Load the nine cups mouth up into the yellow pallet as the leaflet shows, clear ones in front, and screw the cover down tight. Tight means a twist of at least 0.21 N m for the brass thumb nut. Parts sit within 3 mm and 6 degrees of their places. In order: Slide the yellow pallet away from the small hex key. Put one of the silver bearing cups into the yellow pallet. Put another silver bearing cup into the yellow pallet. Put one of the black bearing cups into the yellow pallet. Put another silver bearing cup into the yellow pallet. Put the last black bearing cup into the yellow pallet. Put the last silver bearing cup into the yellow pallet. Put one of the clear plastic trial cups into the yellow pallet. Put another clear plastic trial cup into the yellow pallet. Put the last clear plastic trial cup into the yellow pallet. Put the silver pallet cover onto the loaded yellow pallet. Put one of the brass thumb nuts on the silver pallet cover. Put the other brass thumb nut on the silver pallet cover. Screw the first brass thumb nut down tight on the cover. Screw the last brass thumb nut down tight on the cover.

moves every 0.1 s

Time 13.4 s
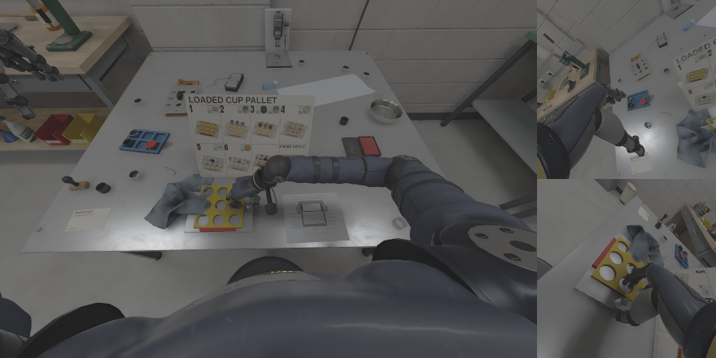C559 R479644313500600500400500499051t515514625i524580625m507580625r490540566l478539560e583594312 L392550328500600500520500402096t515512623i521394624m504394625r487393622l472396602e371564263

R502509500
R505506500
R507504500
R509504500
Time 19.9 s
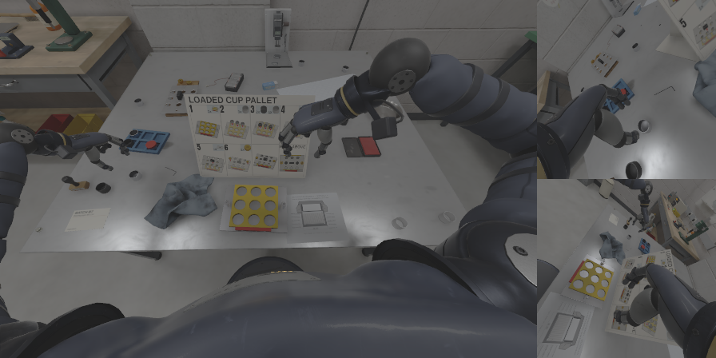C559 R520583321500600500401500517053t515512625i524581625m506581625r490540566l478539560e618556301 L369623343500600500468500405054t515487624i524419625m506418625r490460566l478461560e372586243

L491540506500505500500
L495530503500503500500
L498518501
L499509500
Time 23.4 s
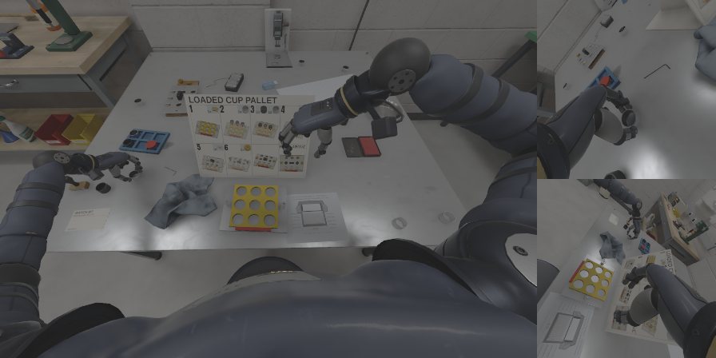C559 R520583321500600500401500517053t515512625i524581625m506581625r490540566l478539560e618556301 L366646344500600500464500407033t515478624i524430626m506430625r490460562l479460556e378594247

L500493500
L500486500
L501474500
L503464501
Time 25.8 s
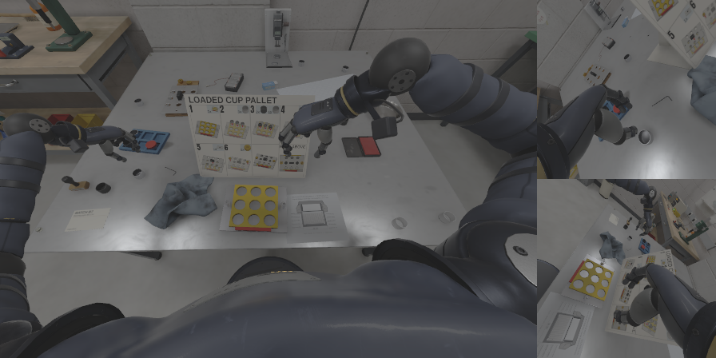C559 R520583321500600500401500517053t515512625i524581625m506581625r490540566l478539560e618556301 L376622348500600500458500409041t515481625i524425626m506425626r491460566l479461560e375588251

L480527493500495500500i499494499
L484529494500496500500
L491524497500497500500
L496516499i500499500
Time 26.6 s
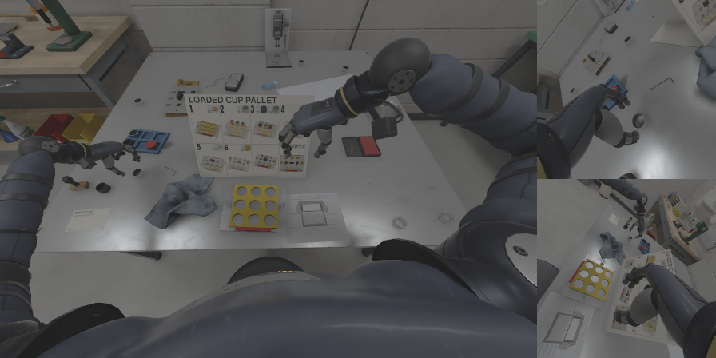C559 R520583321500600500401500517053t515512625i524581625m506581625r490540566l478539560e618556301 L369635346500600500465500406054t515488624i523419626m506418626r491460566l479461560e376591248

L500513500
L501518500
L501520499
L501519500
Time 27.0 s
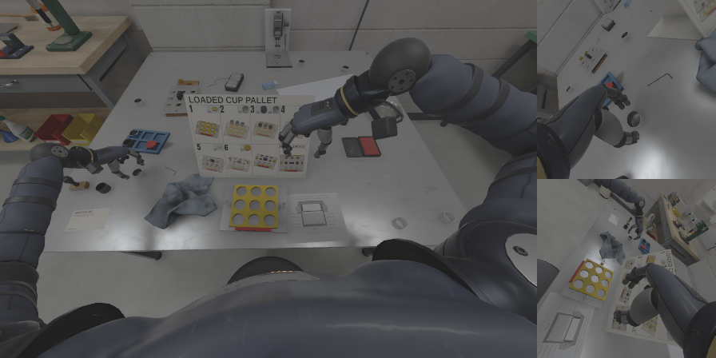C559 R520583321500600500401500517053t515512625i524581625m506581625r490540566l478539560e618556301 L369642346500600500465500406054t515488624i523419626m506418626r491460566l479461560e378593248

L500515500
L500508500
hold
hold
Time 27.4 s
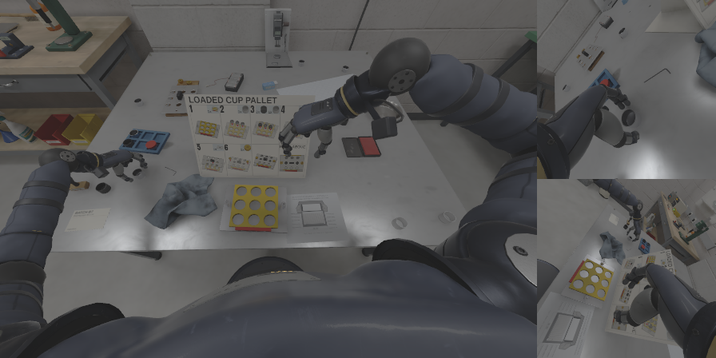C559 R520583321500600500401500517053t515512625i524581625m506581625r490540566l478539560e618556301 L369646346500600500465500406054t515488624i523419626m506418626r491460566l479461560e379595249

Lt500496500i500504500m500505500
Lt500495500i500505500
Lt500495500i500505500m500506500
Lt500496500i500505500m500506500
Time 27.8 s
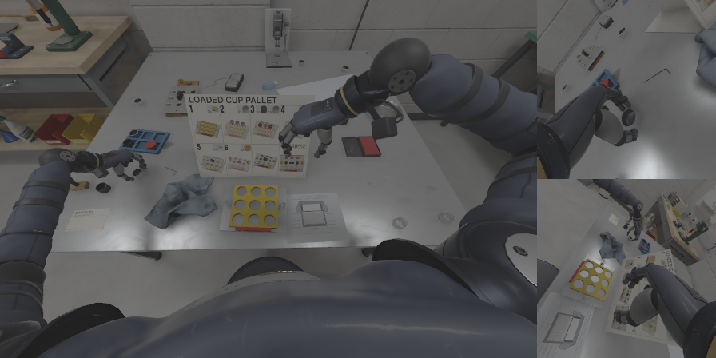C559 R520583321500600500401500517053t515512625i524581625m506581625r490540566l478539560e618556301 L369646346500600500465500406044t515483624i523424626m506424626r491460566l479461560e379595249

Lt500496500i500505500m500506500
Lt500496500i500505500m500506500
Lt500496500i500505500m500506500
Lt500496500i500505500m500506500
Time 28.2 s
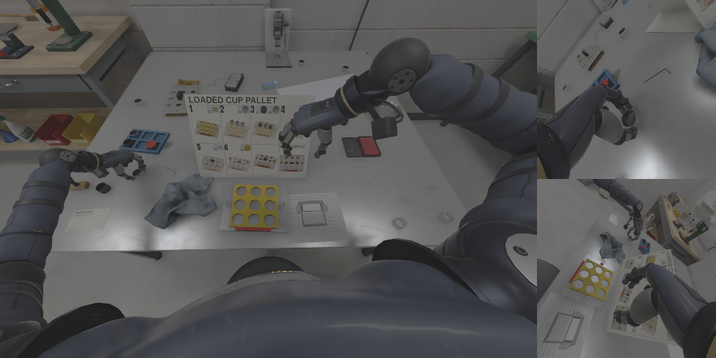C559 R520583321500600500401500517053t515512625i524581625m506581625r490540566l478539560e618556301 L369646346500600500465500406035t515480625i523429626m506430626r491460566l479461560e379595249

Lt500500499i500506500m500500499
Lt500497500i500501500m500502499
Lt500495499m500503499r500500498l500500498
Lr500500497
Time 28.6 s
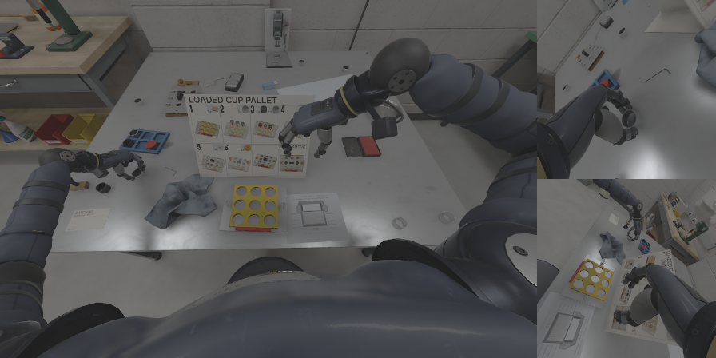C559 R520583321500600500401500517053t515512625i524581625m506581625r490540566l478539560e618556301 L369646346500600500465500406034t515480625i524431626m506432626r491460565l479461559e379595249

Lt500496499i500501499m500502499l500500498
Lr499500498l500500498
hold
hold
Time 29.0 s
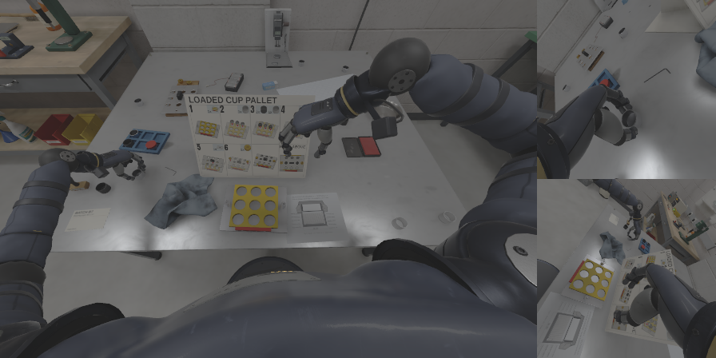C559 R520583321500600500401500517053t515512625i524581625m506581625r490540566l478539560e618556301 L369646346500600500465500406034t515480624i524431625m506431625r490460563l478461557e379595248

L500494500
L500486500
L500475500
L502466500
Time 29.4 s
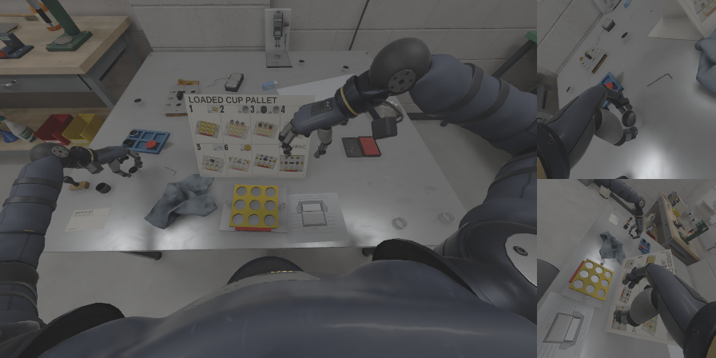C559 R520583321500600500401500517053t515512625i524581625m506581625r490540566l478539560e618556301 L369641346500600500465500407034t515480624i524431625m506431625r490460563l478461557e378593248

L507459502500502500500
L514458505500505500500
L520463506500506500500
L522471507500507500500
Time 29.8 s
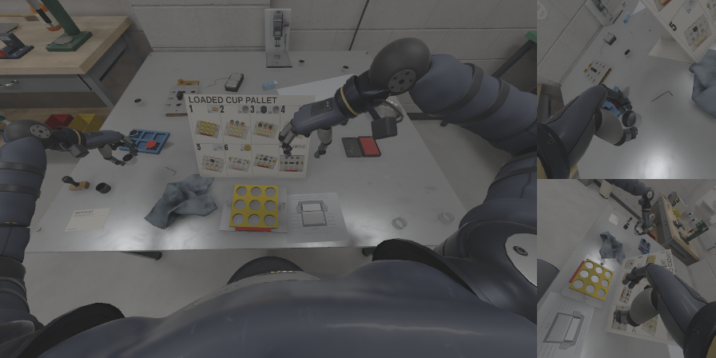C559 R520583321500600500401500517053t515512625i524581625m506581625r490540566l478539560e618556301 L374624348499600500459500409034t515480624i524431625m506431625r490460563l478461557e375589250

L518481506500506500500
L513488504500504499500
L506495502
L502498501
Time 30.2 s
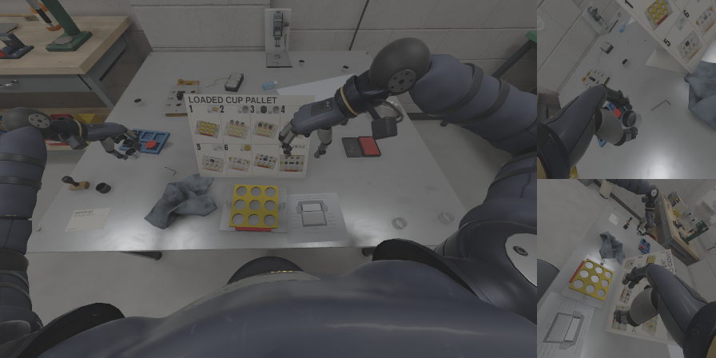C559 R520583321500600500401500517053t515512625i524581625m506581625r490540566l478539560e618556301 L380618350500600500454500411034t515480624i524431625m506431625r490460563l478461557e376587253

hold
hold
B501500503
B505500511
B512500523
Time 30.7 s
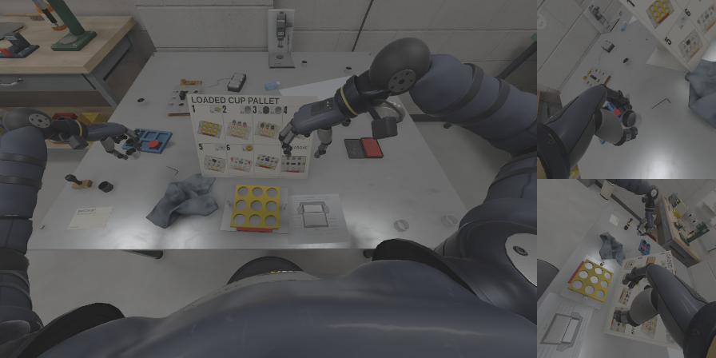C559 R520583321500600500401500517053t515512625i524581625m506581625r490540566l478539560e619556300 L380618350500600501454501411034t515480624i524431625m506431625r490460563l478461557e376588254

L498501500 B518501535
B523501546
R498500501 L498501500 B527501555
R498500500 B531502562
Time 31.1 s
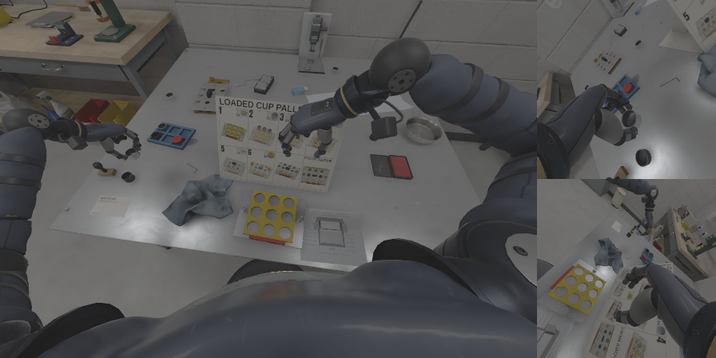C559 R520583321500600500401500517053t515512625i524581625m506581625r490540566l478539560e620556297 L380618349500600501454501411034t515480624i524431625m506431625r490460563l478461557e377587254

B535502570
L498500500 B537502574
B538503576
B538503578
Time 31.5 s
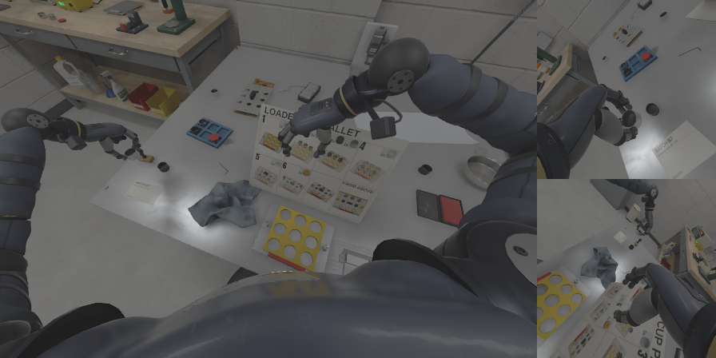C559 R519583321500600500401500517053t515512625i524581625m506581625r490540566l478539560e621556295 L379618349500600500454500411034t515480624i524431625m506431625r490460563l478461557e377587254

B537503575
B535502571
B532502566
B528502559
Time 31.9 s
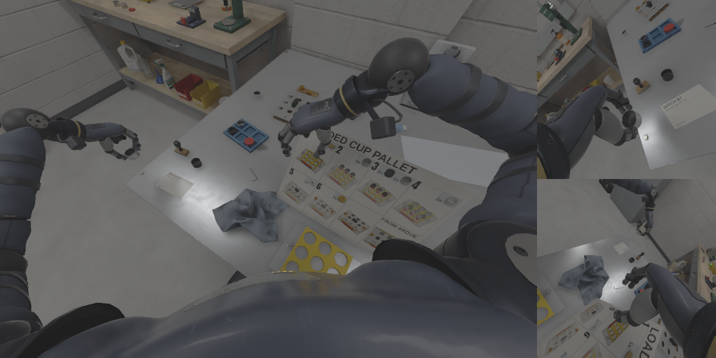C559 R519583321500600500401500517053t515512625i524581625m506581625r490540566l478539560e620556297 L380618349500600500454501411034t515480624i524431625m506431625r490460563l478461557e377587254

L501499499 B524502549
L501499499 B519501537
B513501526
L502499500t501496500m500503499 B506501515
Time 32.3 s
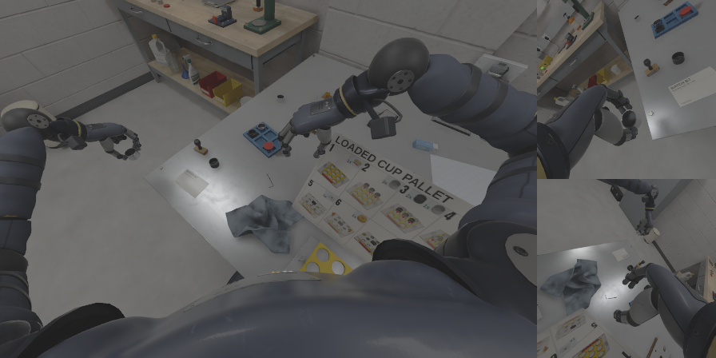C559 R520583321500600500401500517053t515512625i524581625m506581625r490540566l478539560e619556300 L380619349500600500454501411034t515480624i524431625m506431625r490460563l478461557e376587253

R503499498 L503498500
hold
hold
hold
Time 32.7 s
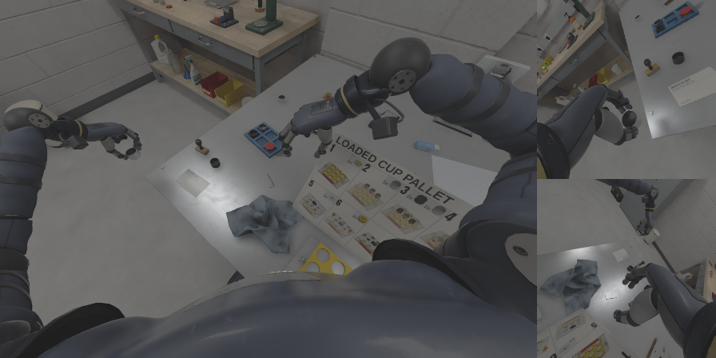C559 R520583321500600500401500517053t515512625i524581625m506581625r490540566l478539560e618556301 L380618350500600501454501411033t516480625i524431625m506432625r490460563l478461557e376588253

hold
hold
hold
hold
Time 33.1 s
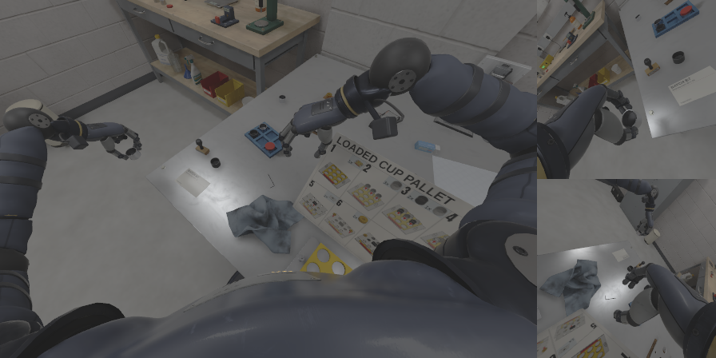C559 R520583321500600500401500517053t515512625i524581625m506581625r490540566l478539560e618556301 L380618350500600501454501411033t516480625i524431625m506432625r490460563l478461557e376587253

hold
hold
R501499507500499500500
R502499515
R505501528500498500500
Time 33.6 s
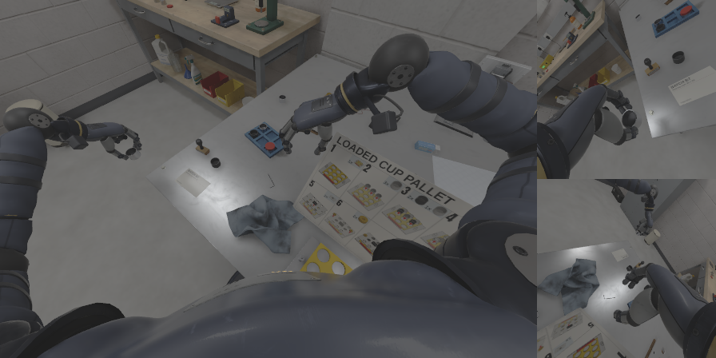C559 R520583324500600500401500516053t515512625i524581625m506581625r490540566l478539560e618556302 L380618350500600501454501411033t516480625i524431625m506432625r490460563l478461557e376587253

R508504539500497500500
R513509546
R518513547500500500500
R523518545500502500500
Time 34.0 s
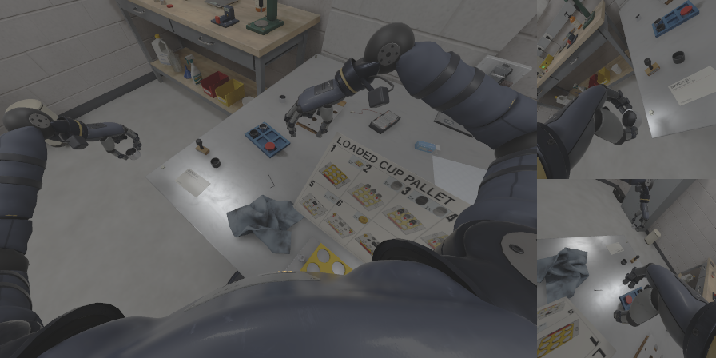C559 R524586340500600500401500513053t515512625i524581625m506581625r490540566l478539560e616559304 L380618350500600501454501411033t516480625i524431625m506432625r490460563l478461557e376587253

R526522541501504500500
R530527535501507500500
R533530530501509500500
R535533525501510500500
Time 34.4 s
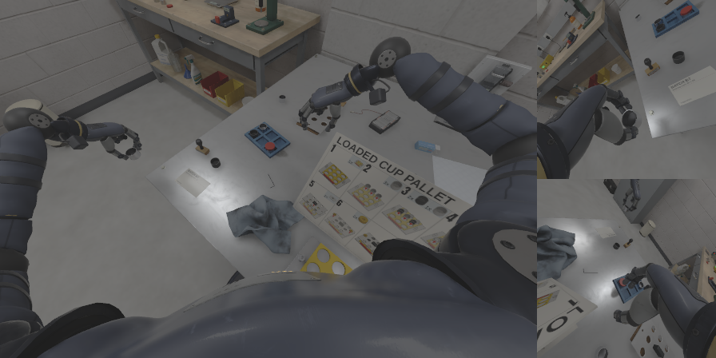C559 R536596357500600500402500521053t515512625i524581625m506581625r490540566l478539560e617562301 L380618350500600501454501411033t516480625i524431625m506432625r490460563l478461557e376587253

R535534521500511499500e510502486 Lt499496499
R535536519500511499500e509501487
R535537518501512500500
R535538516501512500500
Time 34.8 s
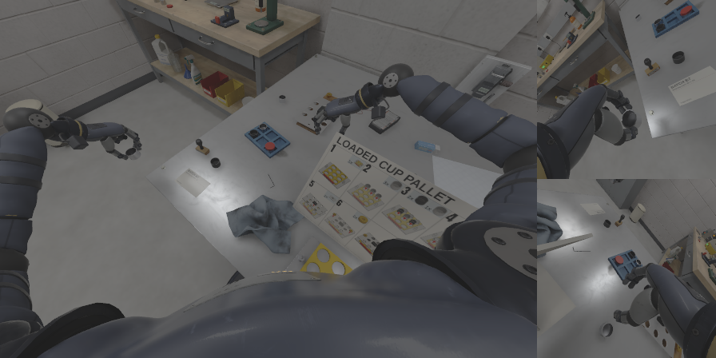C559 R551611366500600500407500536053t515512625i524581625m506581625r490540566l478539560e621563296 L380618350500600501454501411033t515480624i524431625m506432625r490460563l478461557e376588253

R533539515500511500500
R529539513500509500500
R523537511501507500500
R514529507501505499500
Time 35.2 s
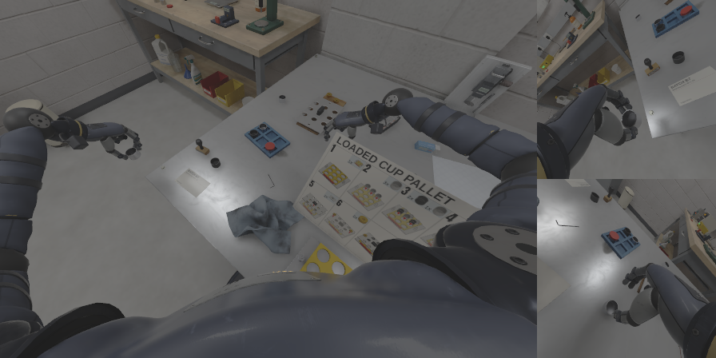C559 R564628372499600500413500550053t515512625i524581625m506581625r490540566l478539560e621567294 L380618350500600501454501411033t515480624i524431625m506432625r490460563l478461557e376587253

R507519503
R502509501500501500500
hold
hold
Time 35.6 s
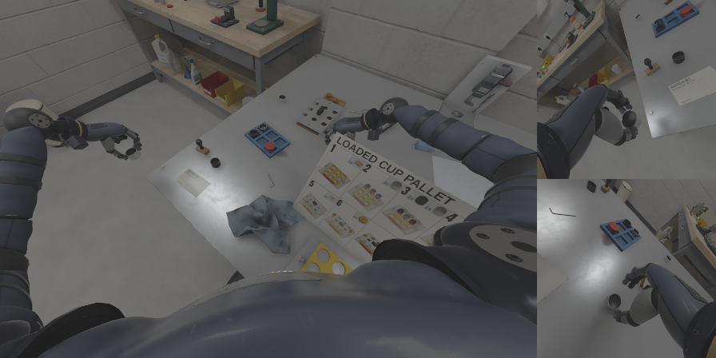C559 R567635374500600500415500553053t515512625i524581625m506581625r490540566l478539560e621569294 L380618350500600501454501411033t515480624i524431625m506432625r490460563l478461557e376587253

hold
R501506500
R501512500
R501518500
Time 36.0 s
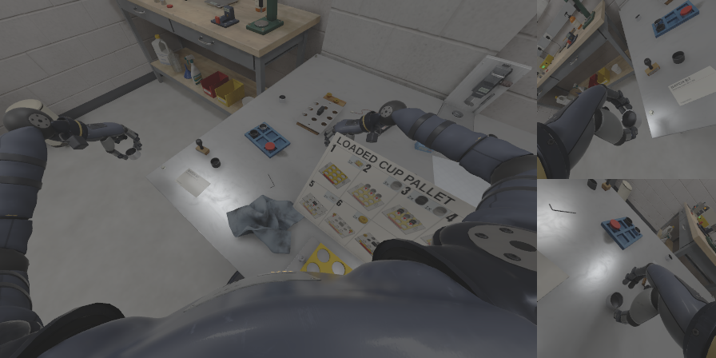C559 R567638374500600500415500553053t515512625i524581625m506581625r490540566l478539560e620570294 L380618350500600501454501411033t515480624i524431625m506432625r490460563l478461557e376587253

R501521500
R500520500
R500515500
R500508500
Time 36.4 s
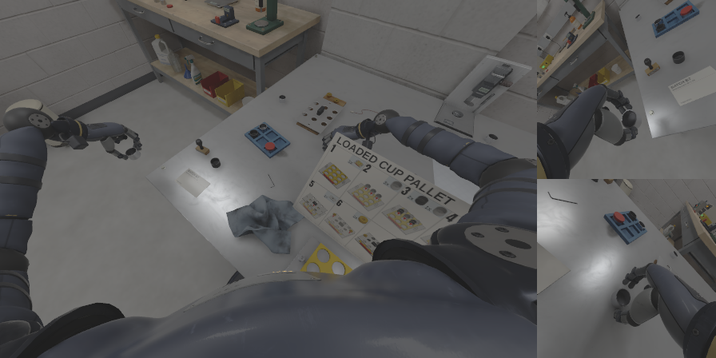C559 R567646374500600500415500553053t515512625i524581625m506581625r490540566l478539560e618574295 L380618350500600501454501411033t515480624i524431625m506432625r490460563l478461557e376587253

hold
hold
Rt500504500i500496500m500496500
Rt500505500i500495500
Rt500505500i500495500m500495500
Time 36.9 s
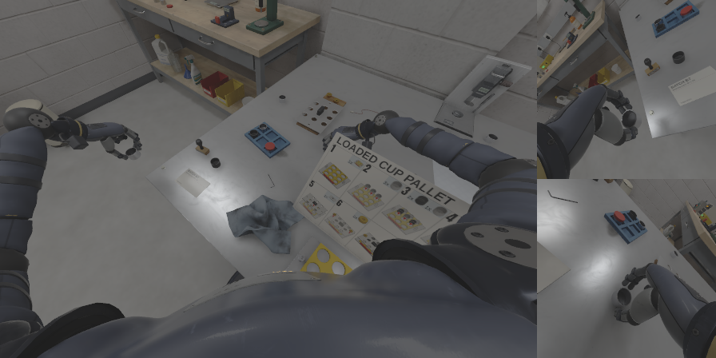C559 R567646374500600500415500553046t515516625i524577625m506577625r490540566l478539560e618574295 L380618350500600501454501411033t515480624i524431625m506432625r490460563l478461557e376587253

Rt500505500i500495500m500496500
Rt500504500i500495500m500496500
Rt500504500i500495500m500496500
Rt500505500i500495500m500496500
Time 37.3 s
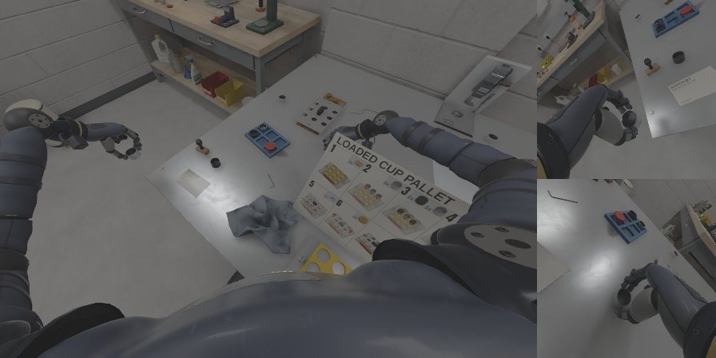C559 R567646374500600500415500553036t515521625i524571625m506572625r490540566l478539560e618574295 L380618350500600501454501411033t515480624i524431625m506432625r490460563l478461557e376587253

Rt500505500i500495500m500496500
Rt500501500i500499500m500496501
Rt500503499i500498500m500499500
Rt500506498i499497499r500500498l501500498
Rr500500497
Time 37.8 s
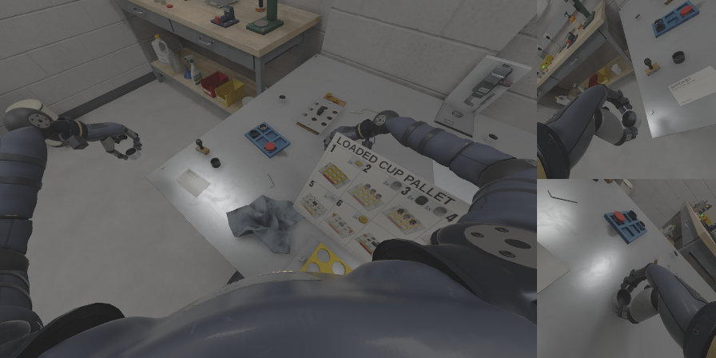C559 R567646374500600500415500553033t515522624i524570626m506571625r490540566l478539560e618574295 L380618350500600501454501411033t515480624i524431625m506432625r490460563l478461557e376587253

Rt500507499m500498499l501500497
Ri500496499m500497499r500500497
hold
R500499500t501506499r500501498l500501498
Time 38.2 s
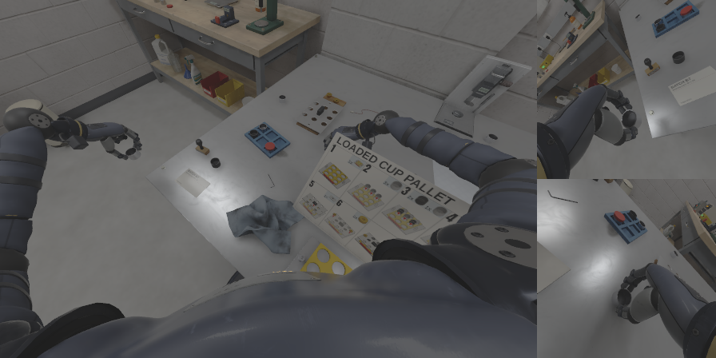C559 R567646374500600500415500553033t515522624i524570625m506570625r490540562l479539557e618574295 L380618350500600501454501411033t515480624i524431625m506432625r490460563l478461557e376587253

R500492500
R500482500e505488499
R498468499
R494457498
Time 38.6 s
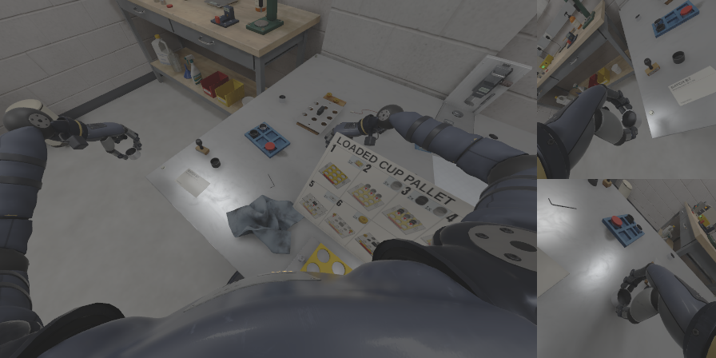C559 R567639374500600500415500553033t515522624i524570625m506570625r491541561l479540555e620570294 L380618350500600500454500411033t515480624i524431625m506432625r490460563l478461557e376587253

R483453495500501500500
R473455492500502500500
R465458490500503500500
R461460489500503500500
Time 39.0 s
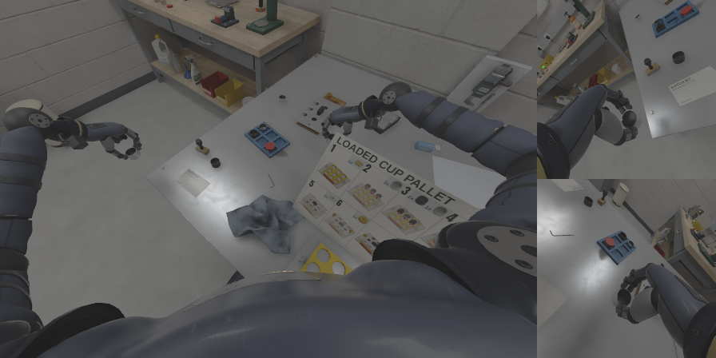C559 R559622372500600500416500554033t515522624i524570625m506570625r491541561l479540555e622564294 L380618350500600500454501411033t515480624i524431625m506432625r490460563l478461557e376587253

R459463488500502500500 Lt501496500
R458464488500502500500
R457465488500503500500
R457465488500503500500e485494521
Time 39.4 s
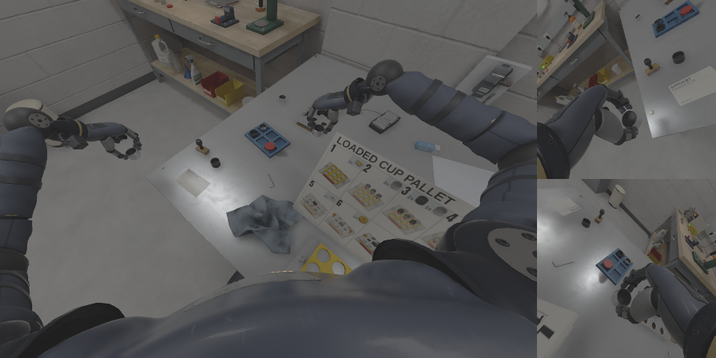C559 R539604366500600501419500558033t515522624i524570625m506570625r491541561l479540555e618562300 L380618350500600500454500411033t516480625i524431625m506432625r490460563l478461557e376587253

R457466487499503500500e483492523
R457466487499503501500
R459468488500502501500
R463471490500502500500
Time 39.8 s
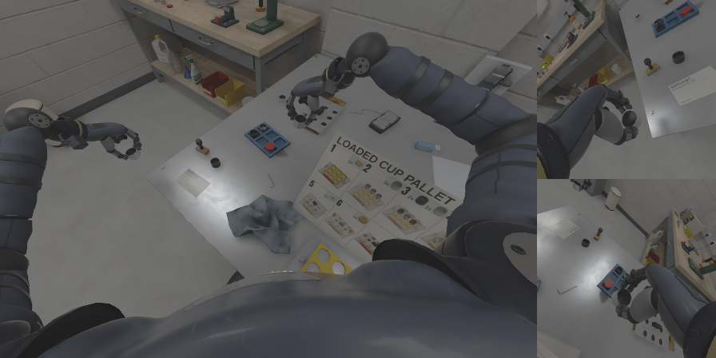C559 R521590360500600500421500561033t515522624i524570625m506570625r491541561l479540555e610559310 L380618350500600500454500411033t516480625i524431625m506432625r490460563l478461557e376587253

R473478492500502500500
R483486495
R492493497
hold
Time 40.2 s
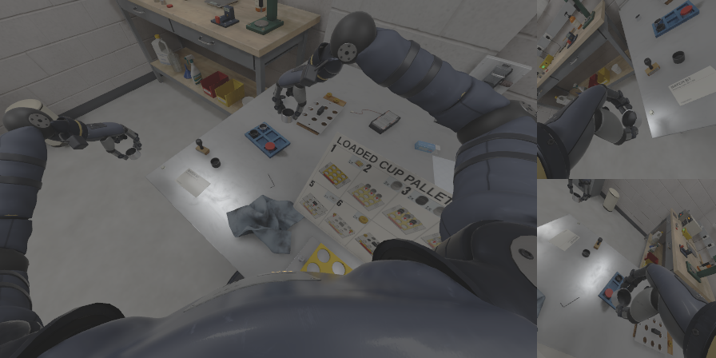C559 R512583358500600500422500563033t515522624i524570625m506570625r491541561l479540555e603558316 L380618350500600501454501411033t516480625i524431625m506432625r490460563l478461557e376587253

hold
hold
B497500499
B489500497
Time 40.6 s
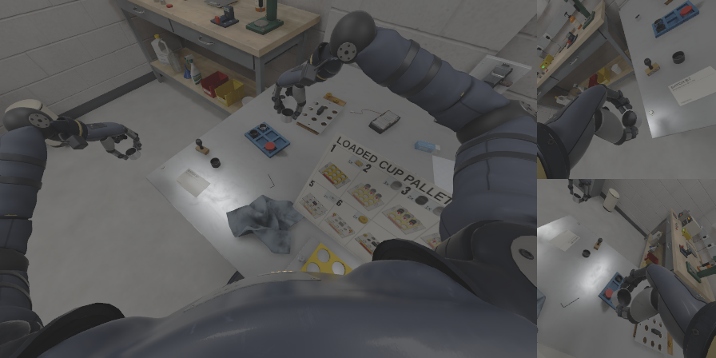C559 R512583358500600500422500563033t515522624i524570625m506570625r491541561l479540555e604558315 L380618350500600500454501411033t516480625i524431625m506432625r490460563l478461557e376587253

B477500496
B465500499
Lt499496499 B455499501
B447499499
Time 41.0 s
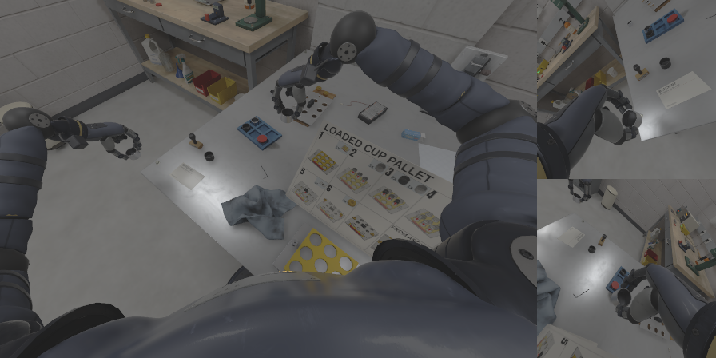C559 R512584358500600500422500563033t515522624i524570625m506570625r491541561l479540555e604558312 L380618349500600500454500411033t516480625i524431625m506432625r490460563l478461557e376587250

B441499495
B436499491
B434499489
B434499488
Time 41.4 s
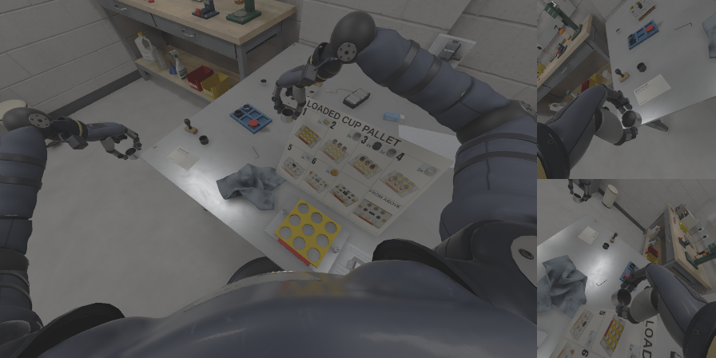C559 R512583358500600500422500563033t515522624i524570625m506570625r491541561l479540555e603558315 L380618350500600500454500411033t515480624i524431625m506432625r490460563l478461557e376587253

B437499487
B442498487
B449498488
B458498488
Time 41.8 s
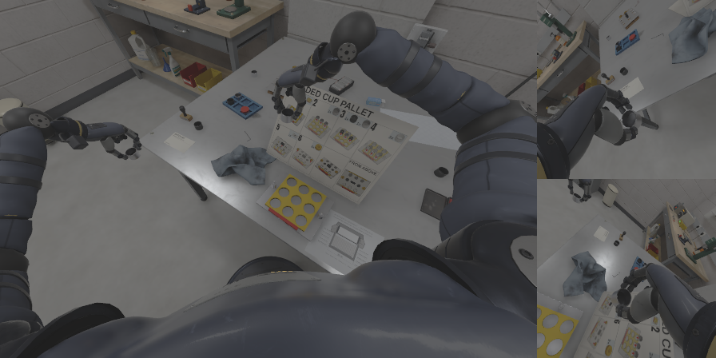C559 R512583358500600500422500563033t515522624i524570625m506570625r491541561l479540555e604558313 L380618350500600501454501411033t515480624i524431625m506432625r490460563l478461557e376588252

B469498488
B480498491
hold
hold
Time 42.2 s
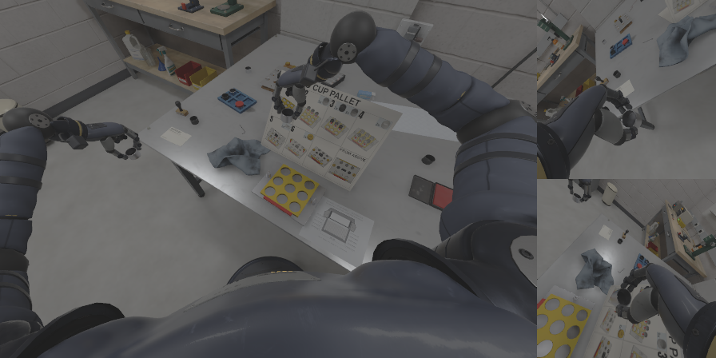C559 R512583358500600501422499563033t515522624i524570625m506570625r491541561l479540555e603558316 L380618350500600501454501411033t515480624i524431625m506432625r490460563l478461557e376588254

hold
hold
hold
hold
